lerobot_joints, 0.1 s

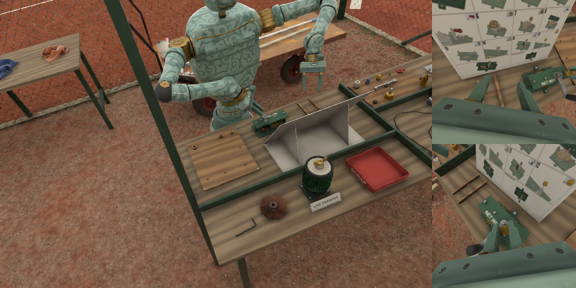R joints 96 36 -105 124 -144 52 35, 447 -8 109, 37 56 -74, 83 -55 0, 19. L joints 136 67 -136 127 86 -46 -132, 487 246 167, 52 -32 -79, -51 -86 1, 57. Torso joints 321. Base. Camera 1354 -483 1025, -66 16 -73, 39 91 -15
{"right_j1.pos": 96.4, "right_j2.pos": 36.4, "right_j3.pos": -104.6, "right_j4.pos": 124.2, "right_j5.pos": -144.4, "right_j6.pos": 52.3, "right_j7.pos": 34.5, "right_grip.pos": 17, "left_j1.pos": 135.7, "left_j2.pos": 66.6, "left_j3.pos": -136.1, "left_j4.pos": 127.3, "left_j5.pos": 86.1, "left_j6.pos": -46.3, "left_j7.pos": -132.0, "left_grip.pos": 52, "t1.pos": 320.8, "forward.pos": 0.0, "left.pos": 0.0, "turn_left.pos": 0.0}

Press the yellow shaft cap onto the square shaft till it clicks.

{"right_j1.pos": 96.3, "right_j2.pos": 35.7, "right_j3.pos": -104.5, "right_j4.pos": 123.5, "right_j5.pos": -144.3, "right_j6.pos": 52.3, "right_j7.pos": 34.5, "right_grip.pos": 9, "left_j1.pos": 135.7, "left_j2.pos": 66.6, "left_j3.pos": -136.1, "left_j4.pos": 127.3, "left_j5.pos": 86.1, "left_j6.pos": -46.2, "left_j7.pos": -132.1, "left_grip.pos": 52, "t1.pos": 320.8, "forward.pos": 0.1, "left.pos": 0.2, "turn_left.pos": 0.0}
